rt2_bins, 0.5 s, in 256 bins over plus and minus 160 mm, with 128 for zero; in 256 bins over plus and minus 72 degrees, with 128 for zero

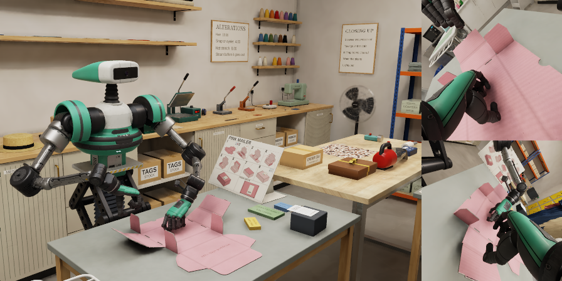R 401 -167 113, 18 11 -98, 1 99 11, 22, tips 16 21 106, 17 73 107, 7 43 74, -10 40 66, -21 39 59. L 442 13 -2, 0 -1 -100, 2 100 -1, 21, tips 16 -22 106, 17 -72 107, 7 -44 74, -10 -40 66, -21 -39 60. Base. Camera 1655 -1031 726, -68 70 -21, 72 70 1

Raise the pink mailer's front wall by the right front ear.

0 79 173 104 122 105 127 198 128 128 128 128 128 128 128 128 128 128 128 128 128 128 128 128 128 128 128 128 128 171 128 130 128 128 127 128 128 128 128 128 128 128 128 128 128 128 128 128
